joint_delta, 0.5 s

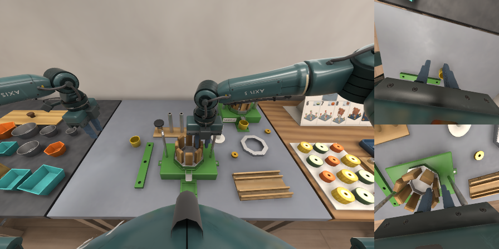R joints 104 22 -112 102 -80 72 76, 425 -54 135, 0 0 -100, -1 -100 0, 24. L joints 106 61 -113 95 -83 80 -59, 476 355 151, 0 0 -100, 100 -1 0, 31. Torso joints 444. Base. Head 0 43. Camera 112 0 527, 73 0 -68, 0 -100 0

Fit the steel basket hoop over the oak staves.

R575519544495580569469511 L500500500500500500500500 B500500500
